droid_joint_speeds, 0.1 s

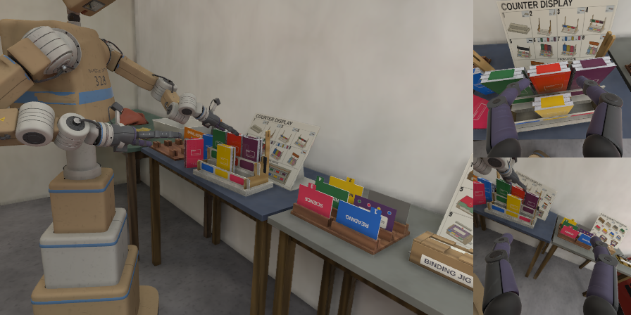R joints -48 30 41 139 -40 10 115, 306 -307 287, 81 55 -19, 58 -74 35, 126, tips 0 -74 146, 0 74 147. L joints 63 5 -100 76 58 -101 145, 554 158 219, 74 44 -51, 50 -86 -1, 78, tips 0 49 146, 0 -46 146. Torso joints 589. Base. Camera 374 -1238 506, 15 95 -28, 99 -14 5

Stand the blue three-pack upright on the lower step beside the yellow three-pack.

[-0.01, 0.00, 0.00, 0.00, 0.00, 0.01, 0.00, 0.00, 0.000, 0.000, 0.000, 0.000, 0.000, 0.000, -0.12, 0.65, 0.28, 0.40, -0.17, 0.87, -0.52, 0.49, 0.000, -0.019, 0.000, 0.000, 0.025, 0.000, 0.000, 0.000, 0.000, 0.00]
